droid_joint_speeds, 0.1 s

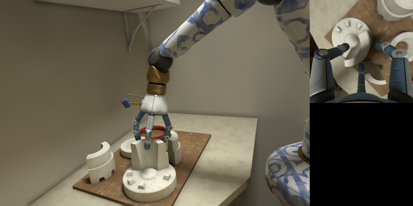R joints -22 27 -32 101 35 50 57, 567 30 129, 20 19 -96, 12 -98 -17, 70, tips 0 -41 147, 39 22 147, -37 21 147. Torso joints 525. Base. Camera 385 602 420, 25 -93 -27, -97 -22 -11

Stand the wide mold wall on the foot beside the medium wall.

[-0.06, -0.11, -0.11, -0.24, -0.18, 0.33, 0.30, 0.53, 0.000, 0.000, 0.000, 0.000, 0.000, 0.000, 0.010, -0.006, 0.001, 0.000, 0.000, 0.000, 0.00]
